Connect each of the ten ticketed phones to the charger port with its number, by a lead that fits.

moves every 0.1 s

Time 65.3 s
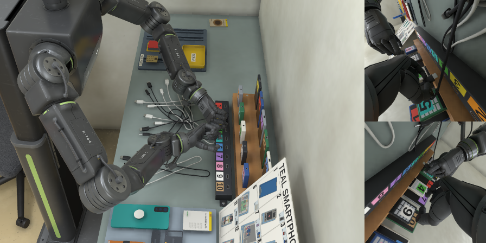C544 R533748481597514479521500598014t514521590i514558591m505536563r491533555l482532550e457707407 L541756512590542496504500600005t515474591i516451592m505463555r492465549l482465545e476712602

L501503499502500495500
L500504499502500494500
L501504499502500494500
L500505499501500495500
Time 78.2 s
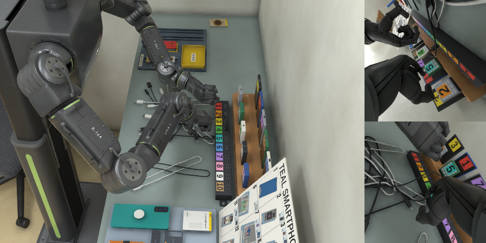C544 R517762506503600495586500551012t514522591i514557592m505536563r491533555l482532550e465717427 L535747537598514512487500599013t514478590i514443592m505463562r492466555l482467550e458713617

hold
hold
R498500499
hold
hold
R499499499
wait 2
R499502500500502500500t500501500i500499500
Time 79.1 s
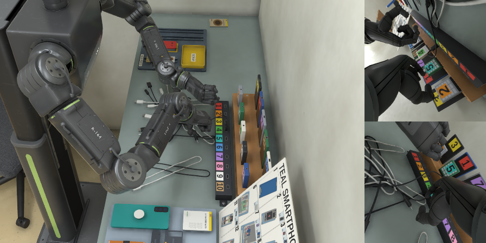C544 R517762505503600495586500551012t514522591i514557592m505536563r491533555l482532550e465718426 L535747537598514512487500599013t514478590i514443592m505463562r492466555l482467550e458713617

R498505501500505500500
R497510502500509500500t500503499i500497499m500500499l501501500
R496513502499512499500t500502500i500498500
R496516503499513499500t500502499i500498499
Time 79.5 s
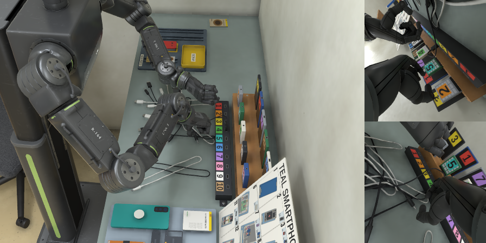C544 R517765506502600495590500544009t514524590i514555592m505536562r491533555l482533550e463720429 L535747537598514512487500599013t514478590i514443592m505463562r492466555l482467550e458713617

R496517503499513499500t501504498i501496498m500500498r500501498l500500499
R496517502499511500500t500499500i500499500m500500501r500500501l500500501
R497517501500509500500t500501499i500497499m500501500r501500500l500499500
R498515501500507500500t500499501i500501501m500500501r500500501l500500501
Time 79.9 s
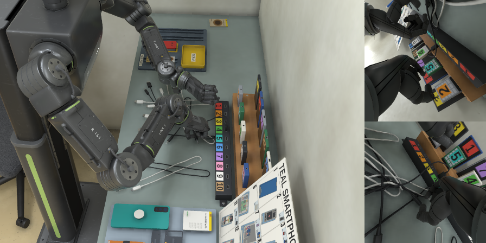C544 R516771507502600493595500530007t514525590i515552591m505536562r492534555l482533550e461724433 L535747537598515512487500599013t514478590i514443592m505463562r492466555l482467550e458713617

R498513500
R498510500500503499500m500500501
R499508499
hold
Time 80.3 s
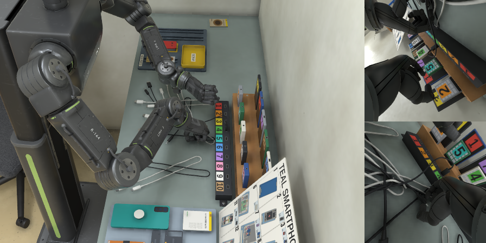C544 R515774507502600494596500527007t515525590i515553591m505536562r491534555l482533550e459726435 L535747537598514512487500599013t514478590i514443592m505463562r492466555l482467550e458713617

hold
Ri499501501
Rt500503500i500498501
Rt500505500i500496501
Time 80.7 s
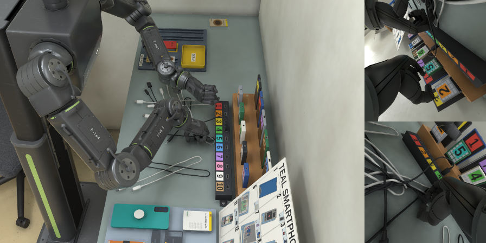C544 R516775507502600494596499527005t515526590i515552591m505536562r491534555l482533550e459726435 L535747537598514512487500599013t514478590i514443592m505463562r492466555l482467550e458713617

hold
Ri501495500
Rt500502500i501495500
Rt500499499i500498499
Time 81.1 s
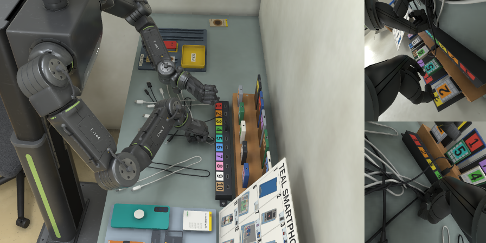C544 R516775507502600494596499527001t515529591i516549592m505536562r491534555l482533550e459726435 L535747537598514512487500599013t514478590i514443592m505463562r492466555l482467550e458713617

Rt500503498i500496497m500500499r500500499l500500499
Rt501506497i501493496m500500497r500500497l501500498
Rt501507497
Rm500500497l501500498
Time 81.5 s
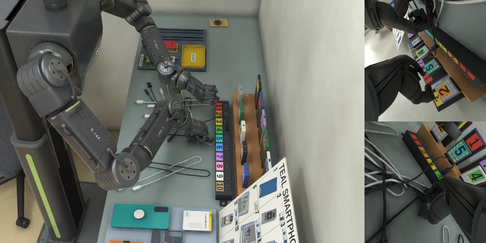C544 R516775507502600494596500527000t515530590i516547591m505537560r492534553l482533549e459726435 L535747537598514512487500599013t514478590i514443592m505463562r492466555l482467550e458713617

Rm500500497r500500498l501500498
Ri501494497r500500498
Rm500500497r500500498l500500498
hold
Rm500500497r500500498l500500498
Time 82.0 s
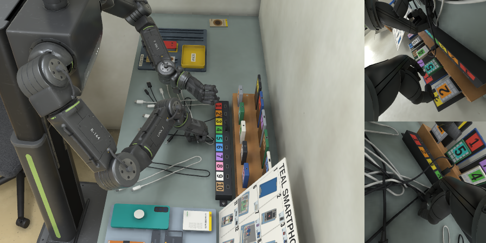C544 R516775507502600493596500527000t515530590i515547591m505537556r492534551l482533546e459726435 L535747537598514512487500599013t514478590i514443592m505463562r492466555l482467550e458713617

Rt501507497i502492497r500500498e497504503
R499500500i502492496m500500498l500501498e486513509
Rm500501498r500501498e475521515
Rt501508497i500492496e467526522
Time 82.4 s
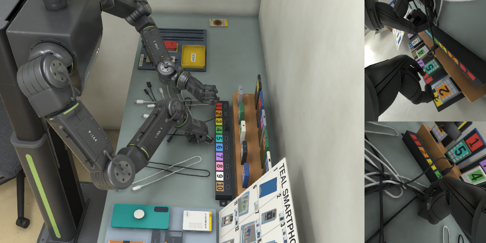C544 R516775507502600494596500527000t515530590i517547591m505537553r492534548l482534544e456729437 L535747537598515512487500599013t514478590i514443592m505463562r492466555l482467550e458713617

Rl500501499e465525525
R499498497500501500500t501508496r500501499
R500495494500502500500e485509510
R500492490499503500500
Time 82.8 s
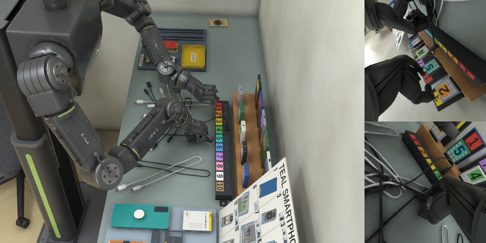C544 R516774506501600494597500526000t515530590i516547591m505538553r492535547l482535543e447735442 L535747537598514512487500599013t514478590i514443592m505463562r492466555l482467550e458713617

R499490488499505500500
R496491486498507499500
R492492485498508499500
R486494484498510499500e484506501
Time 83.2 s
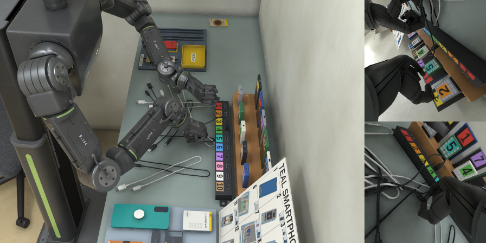C544 R515771503502600492598500520000t515530590i516547591m505538553r492535547l482535543e445736442 L535747537598514512487500599013t514478590i514443592m505463562r492466555l482467550e458713617

R482494483497513499500e449521536
R477498478496515500500e434524550
R474500476495517500500e430519556
R469503475494517500500e439509546
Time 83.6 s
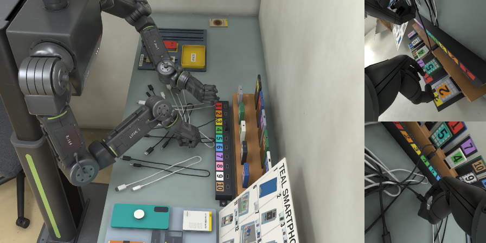C544 R508770496501599488600500503000t515530590i516547591m505538553r492535547l482535543e428742453 L535747537598514512487500599013t514478590i514443592m505463562r492466555l482467550e458713617

R466503477495518500500e445503540
R465503480496517501500e451499532
R467503484496515501500e459496524
R473504489497512500500e469496515
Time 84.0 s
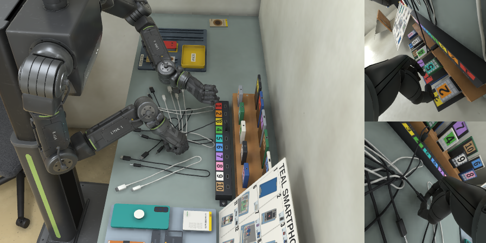C544 R497771489497599484599500484000t515530590i515547591m505538553r492535547l482535543e411742464 L535747537598514512487500599013t514478590i514443592m505463562r492466555l482467550e458713617

R479507492498508500500
R487508495499505500500
R493509497
R497507498
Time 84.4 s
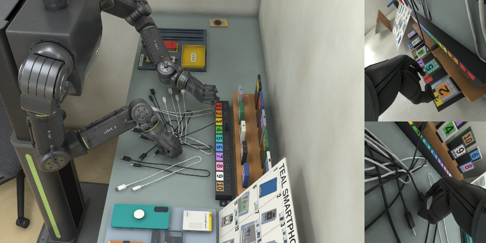C544 R493774488496599483598500479000t516531590i515547592m505538553r492535547l482535543e405742465 L535747537598515512487500599013t514478590i514443592m505463562r492466555l482467550e458713617

hold
hold
hold
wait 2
Rt500506497i502493496r500501500
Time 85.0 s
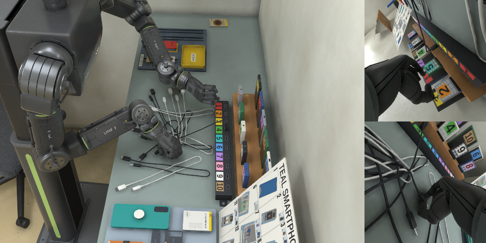C544 R493774488496598483598500479000t516531590i515547592m505538553r492535547l482535543e405742465 L535747537598514512487500599013t514478590i514443592m505463562r492466555l482467550e458713617

Rt500502499i501497499
Rt500499500i499500500r500499500
Rt500499500i499501500r500499500
Rt499498500i499502500
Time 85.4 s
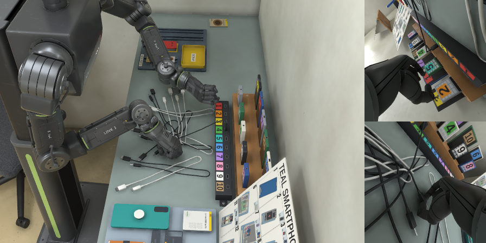C544 R493774488496598483598500479002t516529590i515548592m505538553r492535547l482535543e405742465 L535747537598514512487500599013t514478590i514443592m505463562r492466555l482467550e458713617

Rt500498500i500503500
Rt500496500i500504500
Rt500497500i499504500
Rt500499500i499504500
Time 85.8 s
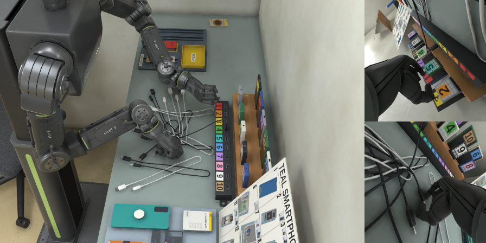C544 R493774488496598483598500479007t516526590i515551592m505538553r492535547l482535543e405742465 L535747537598514512487500599013t514478590i514443592m505463562r492466555l482467550e458713617

hold
R499499500i500501500
R499495500i500499500
R499489500i500501500m500500502r500500501l500500501
